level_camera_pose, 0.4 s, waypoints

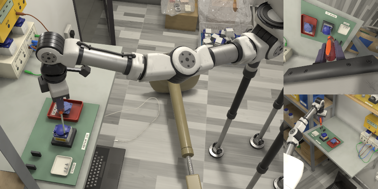R -250 806 596, -10 100 -1, 40 3 -92, 22. Base. Camera 1066, 0 79 61, 100 0 0
R438701399490600499540503408022 B500500500

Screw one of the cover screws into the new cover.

R438701399490599498596509474000
